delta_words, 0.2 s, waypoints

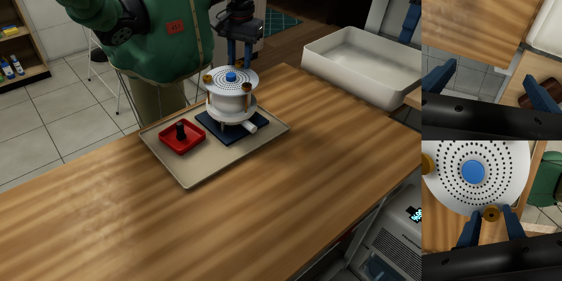R 60 436 774, 1 100 0, -85 1 53, 36. L 409 283 614, 0 100 0, 75 0 67, 110. Camera 604, -3 69 73, 100 5 0

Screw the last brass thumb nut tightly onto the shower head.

R left 1 down 1 near 1 ccw 26 L down 1 near 1 tipaway 0
